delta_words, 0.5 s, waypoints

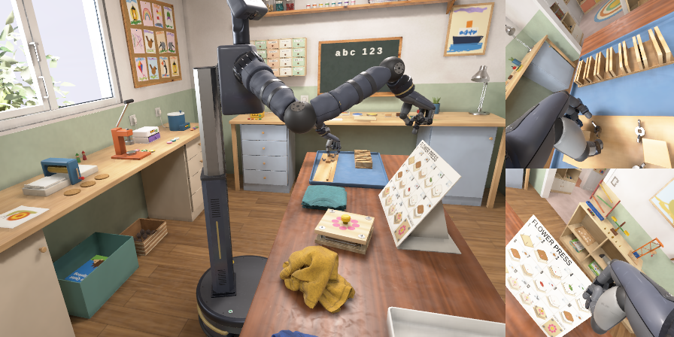R 513 254 1007, 0 100 -1, 100 0 7, 0, tips 21 44 80, 17 48 125, 6 43 74, -10 40 66, -22 39 60. L 465 588 1856, 0 100 0, -97 0 -25, 26, tips 15 -18 125, 15 -75 125, 6 -44 74, -10 -40 66, -21 -39 59. Base. Camera 629, -2 34 94, 100 5 0

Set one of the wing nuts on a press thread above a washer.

R right 0 tipaway 0t500500500i500500500m500500500r500499501l500500500 L down 11 near 1 tipright 1 close 1t500498500i500502500m500500500r500500499l500500501 B500500500
